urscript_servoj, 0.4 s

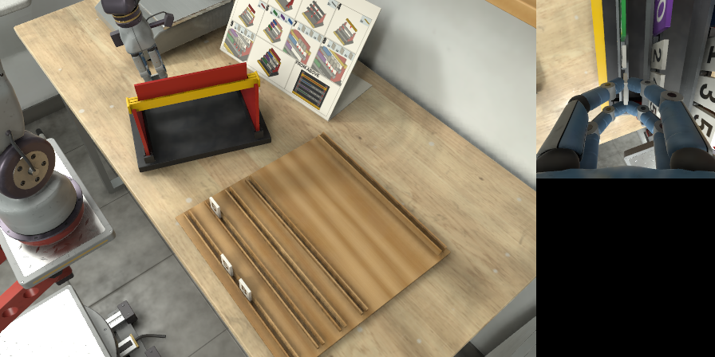R joints -24 5 131 -15 42 144, 648 118 142, 12 -13 -98, -34 -94 9, 1, tips 19 -8 146, 18 9 146, -18 6 145, -18 -5 145. Torso joints 413. Base. Camera 332 -745 900, 36 47 -80, 79 -61 0
servoj([-0.4225, 0.0919, 2.2796, -0.2584, 0.7303, 2.5200])
rq_move(254)
set_thumb([0.019, -0.008, 0.146])
set_index([0.018, 0.009, 0.146])
set_middle([-0.018, 0.006, 0.145])
set_ring([-0.018, -0.005, 0.145])
set_torso([0.413])
set_base([0.000, 0.000, 0.0000])

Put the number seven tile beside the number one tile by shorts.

servoj([-0.4195, 0.1108, 2.2943, -0.2642, 0.6945, 2.5416])
rq_move(255)
set_thumb([0.019, 0.003, 0.141])
set_index([0.018, -0.007, 0.139])
set_middle([-0.018, -0.008, 0.138])
set_ring([-0.018, 0.008, 0.138])
set_base([0.000, 0.000, 0.0004])
